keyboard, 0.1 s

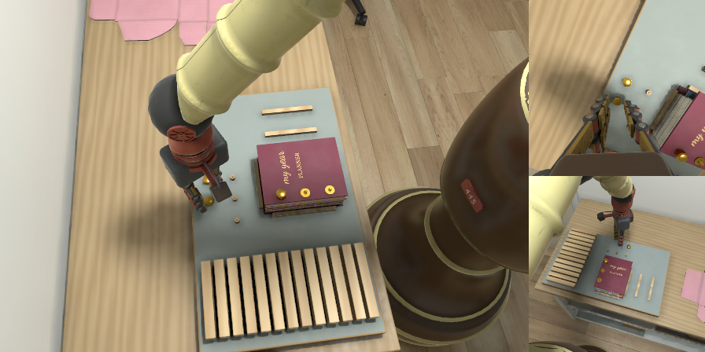R -96 725 304, 0 100 0, 82 0 57, 26. Base. Camera 1555, 1 91 42, 100 -1 0

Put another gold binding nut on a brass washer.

-
